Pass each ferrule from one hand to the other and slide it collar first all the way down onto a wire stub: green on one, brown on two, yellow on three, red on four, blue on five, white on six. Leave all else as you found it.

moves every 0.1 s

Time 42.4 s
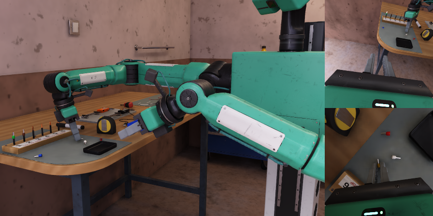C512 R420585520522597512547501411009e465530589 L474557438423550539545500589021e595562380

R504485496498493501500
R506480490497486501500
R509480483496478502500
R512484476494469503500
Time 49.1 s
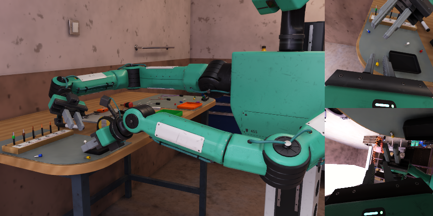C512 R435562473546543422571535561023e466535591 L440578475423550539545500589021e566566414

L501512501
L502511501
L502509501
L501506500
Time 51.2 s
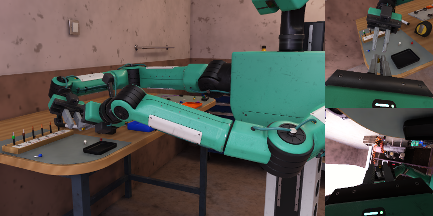C512 R435562473546543422571535561023e466535591 L439559470431541560572534560008e565557410

R502498500
L502499500500500500500
hold
hold
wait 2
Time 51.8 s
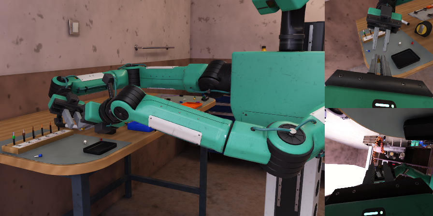C512 R435561473546543422571535561023e466535591 L440559469431541560573534560008e564558411

R504499498
R506500495500499500500
R507500492
R508500491
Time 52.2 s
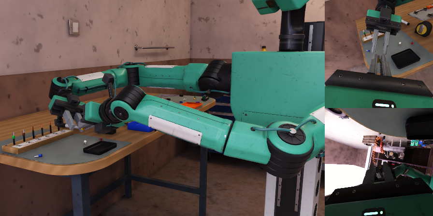C512 R436562471546543422571535561023e465533590 L439559469431541560573534560008e565558411

R508499492
R507499494
R505499497
R503499499499500500478
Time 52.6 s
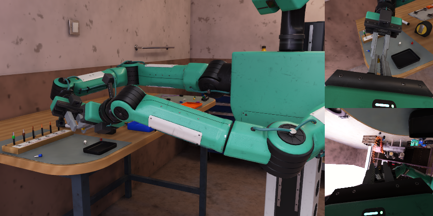C512 R438562468546543422571535561021e465532589 L440559469431541560573534560008e564558411

hold
hold
hold
L502498500500500500513
hold
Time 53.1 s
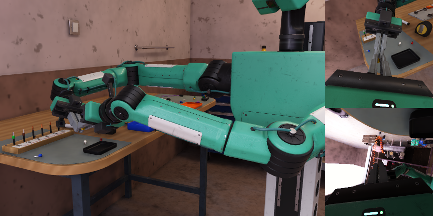C512 R438562468547542422571535561004e465532589 L439559469431541560573534560008e564558411

hold
hold
hold
R501498501 L503499498
R498498504501500501500 L507498495
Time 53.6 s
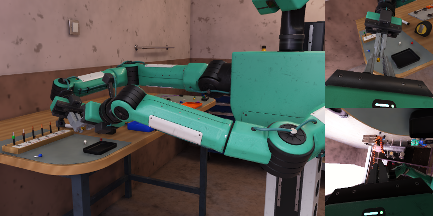C512 R438562469546542422571535561004e465532589 L440559469431541560573534560021e565558410

R493498509504500503500 L513497489
R487498515507501506500 L518496482501498499500
R481497519511502511500 L525495476503495497500
R476496522515502515500 L531495472505491494500e525505469
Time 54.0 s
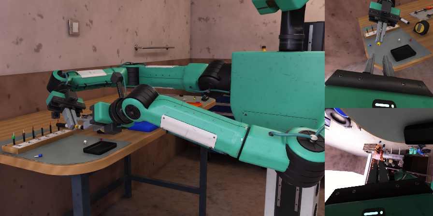C512 R431562475539556427568536564004e466534591 L448558460429542557570530565021e571559402

R472496524520502518500 L538494467507488492500e531504465
R469497526522503520500 L543494462509485490500e537502462
R467498527523503520500 L545494460509484489500
R466499528524502520500 L544495462509485490500
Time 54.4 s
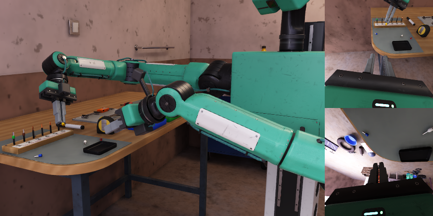C512 R416561486516584448561533572004e464530589 L466556444424546546557511581021e587560385

R466499528525502520500 L538496468508487491500
R467500528525502520500e494481488 L530497475506490493500
R466501529525502520500 L519497485503494495500
R466502530526501519500 L510498492502497497500
